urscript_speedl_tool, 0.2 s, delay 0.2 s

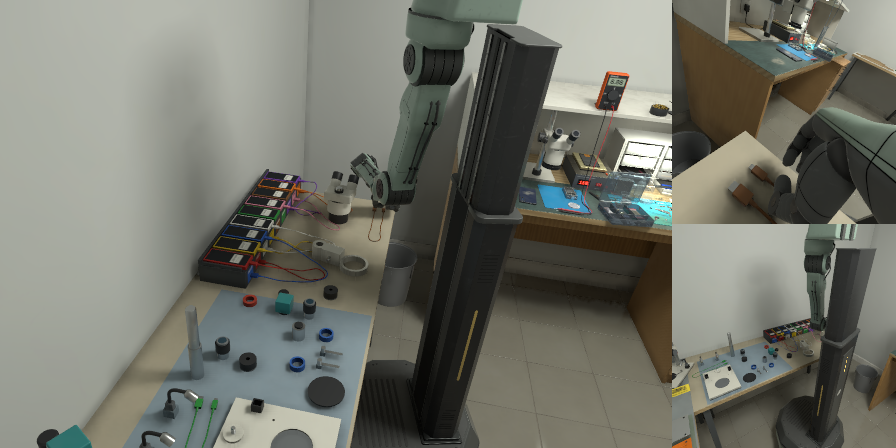R 255 954 1724, -3 97 26, 100 1 9, 5, tips 22 39 129, 24 74 130, 8 52 90, -13 48 80. Base. Camera 1745, 3 52 86, 100 -6 0

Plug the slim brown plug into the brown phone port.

speedl(in_tool([0.003, -0.004, 0.053, 0.06, 0.04, 0.17]), a=5)
rq_move(242)
set_thumb([0.000, 0.000, 0.000])
set_index([0.000, 0.000, 0.000])
set_middle([0.000, 0.000, 0.000])
set_ring([0.000, 0.000, 0.000])
set_base([0.000, 0.000, 0.00])
